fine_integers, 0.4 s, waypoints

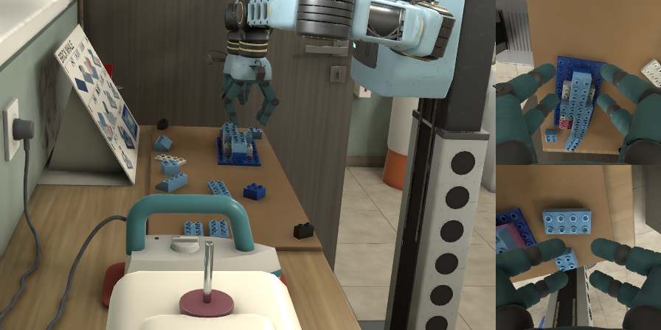R 377 -189 83, -1 -1 -100, -28 -96 1, 21, tips 19 -18 109, 19 18 109, -19 18 109, -19 -18 109. L 383 83 124, 1 -1 -100, 100 9 1, 44, tips 19 30 131, 19 -30 131, -19 -30 131, -19 30 131. Base. Camera 583 1559 506, -13 -94 -31, -99 12 6
37710,-18905,8322,30964,-4401,-106,2051,1865,-1845,10938,1857,1826,10918,-1857,1833,10914,-1857,-1826,10930,38287,8265,12447,21103,23076,-12,4361,1875,2963,13082,1857,-3017,13058,-1857,-3001,13086,-1857,2978,13091,0,0,0

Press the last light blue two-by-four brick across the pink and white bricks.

37576,-17421,3498,31073,-4414,1,2041,1865,-1788,10960,1857,1832,10942,-1857,1853,10927,-1857,-1847,10941,36373,21109,11026,19626,24475,55,4375,1874,2964,13086,1857,-3024,13058,-1857,-3012,13090,-1857,3075,13124,4,-12,1
